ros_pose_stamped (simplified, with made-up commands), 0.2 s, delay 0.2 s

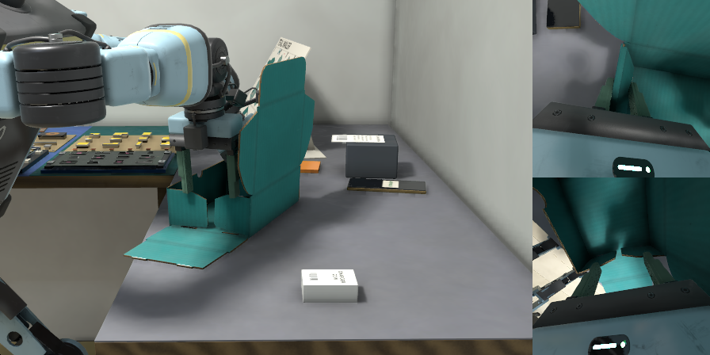R 480 -7 79, 3 8 -100, 98 -19 1, 75. L 535 203 43, 60 0 -80, -20 -97 -15, 28. Base. Camera 799 -1055 383, -20 95 -26, 98 21 0
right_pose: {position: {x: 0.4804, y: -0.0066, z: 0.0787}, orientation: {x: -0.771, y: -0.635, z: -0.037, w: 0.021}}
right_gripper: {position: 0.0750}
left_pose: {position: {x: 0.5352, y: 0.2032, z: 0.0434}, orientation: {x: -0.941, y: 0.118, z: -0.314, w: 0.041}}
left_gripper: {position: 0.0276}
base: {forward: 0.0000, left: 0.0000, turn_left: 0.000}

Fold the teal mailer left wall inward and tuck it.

right_pose: {position: {x: 0.4789, y: -0.0080, z: 0.0611}, orientation: {x: -0.771, y: -0.636, z: -0.024, w: 0.021}}
right_gripper: {position: 0.0758}
left_pose: {position: {x: 0.5380, y: 0.2084, z: 0.0377}, orientation: {x: -0.942, y: 0.117, z: -0.309, w: 0.055}}
left_gripper: {position: 0.0000}
base: {forward: 0.0000, left: 0.0001, turn_left: 0.000}
